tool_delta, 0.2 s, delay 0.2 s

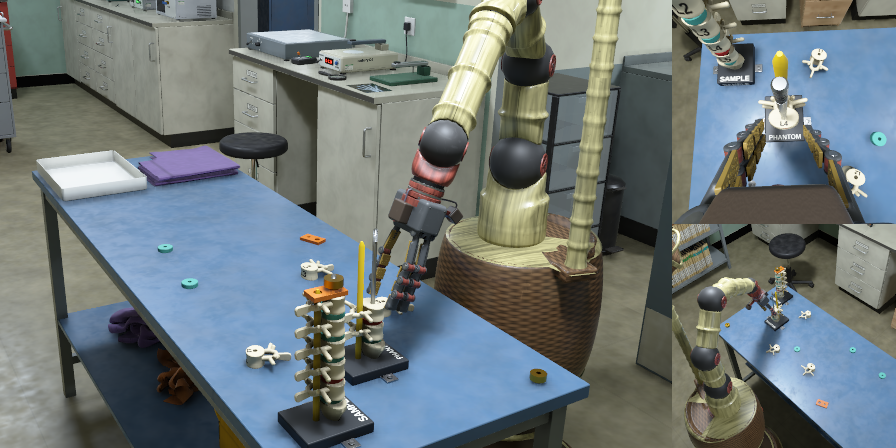R 102 612 1304, -32 93 -19, -52 0 86, 62. Base. Camera 749, 1 35 94, 100 -2 0

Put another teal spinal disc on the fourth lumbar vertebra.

R472500404500491500500 B500500500
